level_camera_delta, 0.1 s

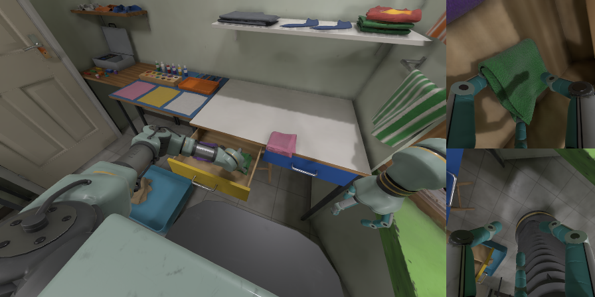R 383 461 163, 0 100 0, -38 0 -93, 72, tips 0 -44 146, 38 22 147, -38 22 147. L 79 661 492, 23 80 55, 31 -60 74, 76, tips 0 46 146, 40 -23 146, -40 -23 147. Base. Head 22 48. Camera 1321, 0 75 67, 100 0 0

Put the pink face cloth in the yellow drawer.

R500500500500500500501t500500500i501500500m500500500 L499498500500500500499t500500500i500500500m500500500 B500500500 E499500
